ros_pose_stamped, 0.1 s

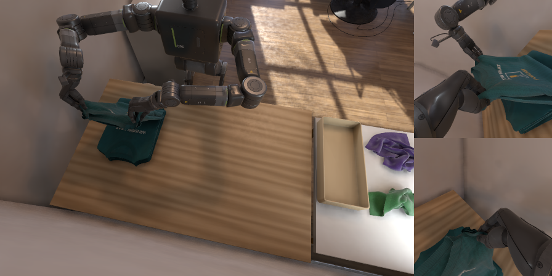R 497 -364 291, 20 31 -93, 41 -89 -20, 0, tips 16 40 125, 21 53 126, 1 51 126, -13 47 121, -28 49 109. L 479 -114 283, 32 -29 -90, 3 95 -30, 2, tips 16 -34 125, 21 -52 126, 1 -50 127, -12 -48 122, -27 -49 110. Base. Camera 840 287 1070, -39 -11 -92, -24 97 -1
right_pose: {position: {x: 0.4967, y: -0.3635, z: 0.2913}, orientation: {x: -0.963, y: -0.196, z: -0.132, w: 0.132}}
right_gripper: {position: 0.0000}
right_thumb: {thumb_x: 0.0156, thumb_y: 0.0396, thumb_z: 0.1251}
right_index: {index_x: 0.0213, index_y: 0.0528, index_z: 0.1264}
right_middle: {middle_x: 0.0012, middle_y: 0.0509, middle_z: 0.1261}
right_ring: {ring_x: -0.0127, ring_y: 0.0470, ring_z: 0.1214}
right_little: {little_x: -0.0279, little_y: 0.0490, little_z: 0.1093}
left_pose: {position: {x: 0.4789, y: -0.1141, z: 0.2827}, orientation: {x: -0.012, y: 0.975, z: -0.153, w: 0.163}}
left_gripper: {position: 0.0020}
left_thumb: {thumb_x: 0.0157, thumb_y: -0.0337, thumb_z: 0.1254}
left_index: {index_x: 0.0208, index_y: -0.0519, index_z: 0.1261}
left_middle: {middle_x: 0.0015, middle_y: -0.0495, middle_z: 0.1268}
left_ring: {ring_x: -0.0124, ring_y: -0.0477, ring_z: 0.1219}
left_little: {little_x: -0.0271, little_y: -0.0493, little_z: 0.1097}
base: {forward: 0.0000, left: 0.0000, turn_left: 0.000}

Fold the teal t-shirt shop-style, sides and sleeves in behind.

right_pose: {position: {x: 0.4705, y: -0.3646, z: 0.3134}, orientation: {x: -0.960, y: -0.199, z: -0.151, w: 0.128}}
right_thumb: {thumb_x: 0.0200, thumb_y: 0.0786, thumb_z: 0.1040}
right_index: {index_x: 0.0186, index_y: 0.0276, index_z: 0.1142}
right_middle: {middle_x: 0.0047, middle_y: 0.0394, middle_z: 0.1199}
right_ring: {ring_x: -0.0126, ring_y: 0.0471, ring_z: 0.1212}
right_little: {little_x: -0.0278, little_y: 0.0497, little_z: 0.1093}
left_pose: {position: {x: 0.4531, y: -0.1158, z: 0.3042}, orientation: {x: -0.003, y: 0.971, z: -0.152, w: 0.184}}
left_gripper: {position: 0.0000}
left_thumb: {thumb_x: 0.0197, thumb_y: -0.0746, thumb_z: 0.1053}
left_index: {index_x: 0.0188, index_y: -0.0283, index_z: 0.1147}
left_middle: {middle_x: 0.0053, middle_y: -0.0373, middle_z: 0.1198}
left_ring: {ring_x: -0.0123, ring_y: -0.0469, ring_z: 0.1215}
left_little: {little_x: -0.0275, little_y: -0.0497, little_z: 0.1096}
base: {forward: -0.0002, left: -0.0001, turn_left: 0.000}
